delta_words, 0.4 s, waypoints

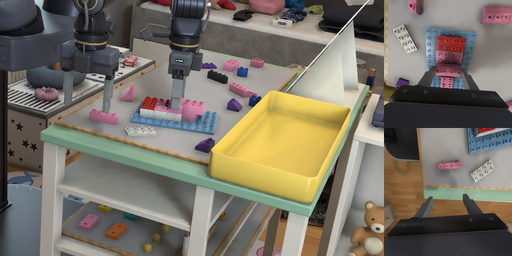R -164 469 1263, 0 100 0, 97 0 -23, 74. L 25 487 1399, 0 100 -1, 11 1 99, 63. Base. Camera 545, 4 37 93, 99 -12 0

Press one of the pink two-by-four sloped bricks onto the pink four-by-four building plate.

R right 0 L left 2 down 2 tipaway 0 close 10 B500501500
